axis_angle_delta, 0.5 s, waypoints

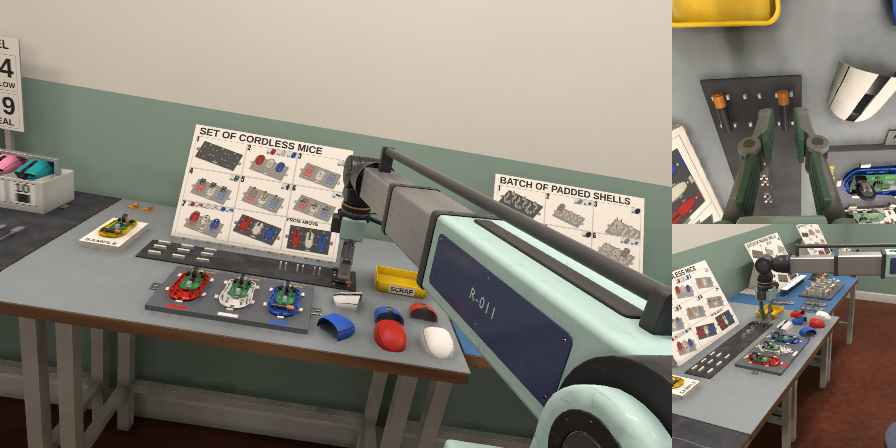R 230 -742 841, 0 0 -100, 1 100 0, 18. Camera 290 207 1275, -2 -94 -33, -99 -3 16

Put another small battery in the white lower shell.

position: 0.1 0.0 -1.8; gripper: 0.0
